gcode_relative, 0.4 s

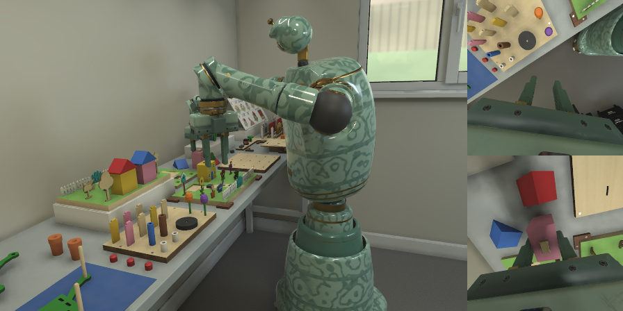R 490 -232 51, 1 0 -100, -86 50 -1, 43. L 453 380 187, 0 0 -100, -97 -26 0, 34. Base. Camera 499 1231 420, -10 -96 -25, -99 12 -5

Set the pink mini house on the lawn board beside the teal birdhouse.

T1 G91 G1 X2.5 Y24.1 Z61.5 A0.0 B0.0 C0.0 S33.3
